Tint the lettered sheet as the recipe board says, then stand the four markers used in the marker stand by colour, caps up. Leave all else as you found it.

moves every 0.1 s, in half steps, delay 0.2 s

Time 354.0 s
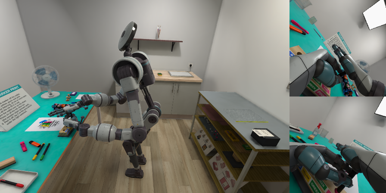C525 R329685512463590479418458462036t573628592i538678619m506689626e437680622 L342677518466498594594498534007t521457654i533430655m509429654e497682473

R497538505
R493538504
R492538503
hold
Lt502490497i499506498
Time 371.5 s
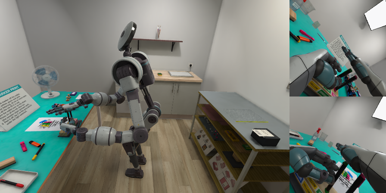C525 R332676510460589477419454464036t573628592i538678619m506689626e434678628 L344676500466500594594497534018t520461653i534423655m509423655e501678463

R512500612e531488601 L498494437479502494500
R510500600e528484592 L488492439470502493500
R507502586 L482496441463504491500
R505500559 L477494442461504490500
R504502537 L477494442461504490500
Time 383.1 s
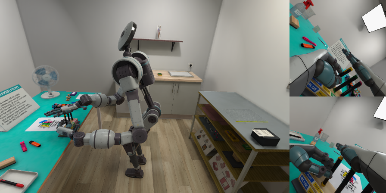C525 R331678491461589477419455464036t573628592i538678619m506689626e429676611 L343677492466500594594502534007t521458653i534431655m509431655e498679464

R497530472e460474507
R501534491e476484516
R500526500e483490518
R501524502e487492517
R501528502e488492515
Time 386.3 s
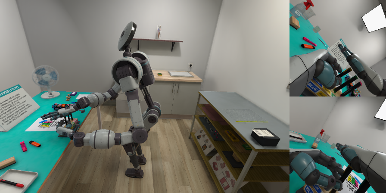C525 R331676494460589478418454466036t573628592i538678619m506689626e414666622 L344677488466500594594502534019t520464654i534425655m509425655e499678463

R505492612500508500500e528504590 L515498461
R507490611500508500500e529500587 L510496473
R507490609501508497500e530494585 L506492487498502501500
R505492610501510497500e532490584 L502486493494504502500
R505490610502510499500e533486586 L497468499489510506500
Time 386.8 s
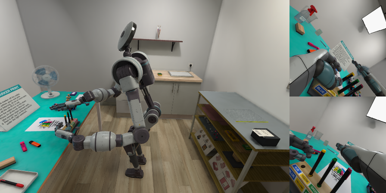C525 R333672520458588480416453471036t573628592i538678619m506689626e421666645 L347675480466500594594502534021t521463653i534422655m509422655e500676460

R507492609502508499500e537486587 L496450499484514509500
R505490610500508500500e539482586 L496428499478520511500
R507492609499508498500e541478585 L496418501475522513500
R505490610501510497500e542474583 L494416508471524514500
R505492610502510499500e543472580 L490426520472524516500
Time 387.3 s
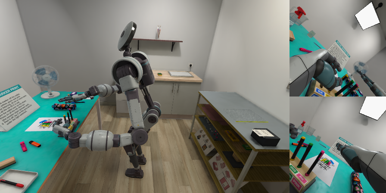C525 R334670549456588483414454478036t573628592i538678619m506689626e432662668 L347663480477512597597513521021t521463653i534422655m509422655e495671446

R505490612500508500500e548468581 L481442544472524516500
R507492611500508500500e550466580 L473460570473524513500
R505488610500508500500e550460576 L467474591473524513500
R505492610502510499500e552456573 L463486605473522513500
R505492610501510497500e554450575 L461490610473522515500
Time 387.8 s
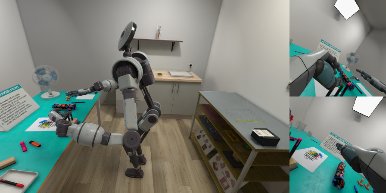C525 R336666581455588487413454485036t573628592i538678619m506689626e445653689 L342648494497537593595529492021t521463653i534422655m509422655e478664431

R505490610499508498500e557448570 L461490612472522516500
R507490611500508500500e560446567 L461492612472522516500
R507490611500508500500e559444563 L462492614471522514500
R507490609500508500500e557440559 L461496612473522513500
R505490610500508500500e558436555 L461500612473522515500
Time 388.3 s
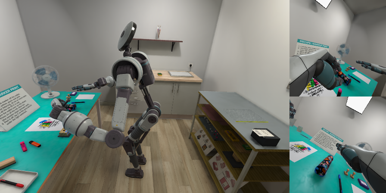C525 R338664608455589490412454491036t573628592i538678619m506689626e460639707 L334647520507557582587536467021t521463653i534422655m509422655e449658427

R505490612500510500500e559434550 L461512612473522515500
R505490612499510498500e557432546 L463520611473520515500
R505490610499508498500e556432543 L463528611473520513500
R505490610500508500500e555430539 L465530611473522513500
R507492611500508500500 L466534612473522513500
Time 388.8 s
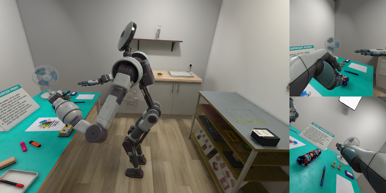C525 R340661637454589494411454499036t573628592i538678619m506689626e475622720 L325650548514577563573535442021t521463653i534422655m509422655e419656437

R507490611500508500500 L466532612473520515500
R505490612500510500500 L466534612473520515500
R506488608500508500500 L465532611473522515500
R505490597500508500500 L465534611473522515500
R504490583500506500500 L467534610475522514500
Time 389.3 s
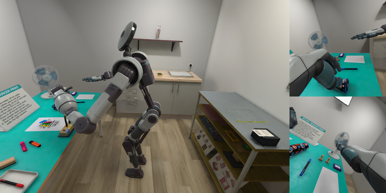C525 R341658666454589497411454505036t573628592i538678619m506689626e488604728 L316660577514591539555526421021t521463653i534422655m509422655e394654460

R504496558500504500500 L469536609475520514500
R501496535500504500500 L468538607475520514500
R501498516 L470546600475520513500
L471556592477518512500
R500500500 L477564577480514511500
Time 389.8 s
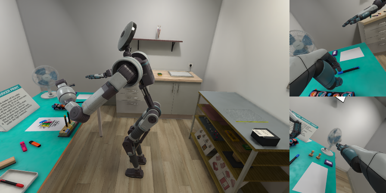C525 R342657683454589499412454509036t573628592i538678619m506689626e493597729 L307670604507599515535511407021t521463653i534422655m509422655e376648488

L485562562486512509500
L490548541492508507500
L493530523496504506500
L497514509
hold
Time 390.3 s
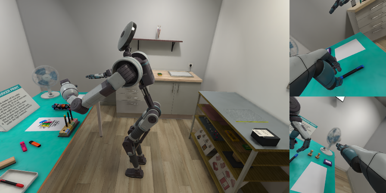C525 R342657683454589500412454509036t573628592i538678619m506689626e493597729 L302685621501600500524500403021t521463653i534422655m509422655e372645505

hold
hold
hold
hold
L510506505
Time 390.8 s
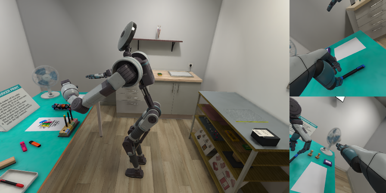C525 R342656683454589500412454509036t573628592i538678619m506689626e493597729 L302685621500600500524500403021t521463653i534422655m509422655e372645506

L522516510500502500500
L542528518500504500500
L551536521
L547540520500502500500
L530534513500502500500
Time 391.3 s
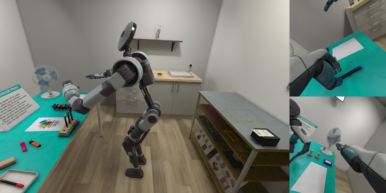C525 R342657683454589499412454509036t573628592i538678619m506689626e493597729 L308689624500600500522500403021t521463653i534422655m509422655e375649505

L515530506
L504526501
L500518500
L500512500
L500514500t500499500
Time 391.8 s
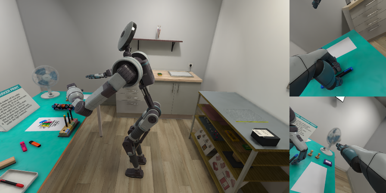C525 R342656683454589500412454509036t573628592i538678619m506689626e493597729 L314696626500600500522500402021t522463654i534422655m509422655e378652506

hold
hold
hold
Lt500499499i499500500
hold
